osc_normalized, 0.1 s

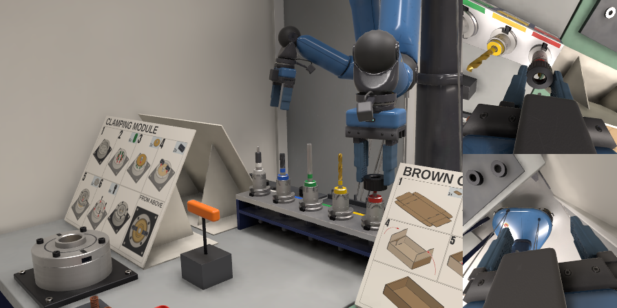R 347 -175 234, 18 3 -98, 20 -98 1, 94. L 275 620 186, -1 0 -100, -77 64 0, 41. Base. Camera 557 1497 427, -2 -98 -21, -100 3 -5

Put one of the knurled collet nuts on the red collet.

[0.000, 0.000, 0.000, 0.000, 0.000, 0.000, -1.00, 0.003, -0.001, -0.051, 0.004, -0.003, 0.001, 0.35, 0.000, 0.000, 0.000]
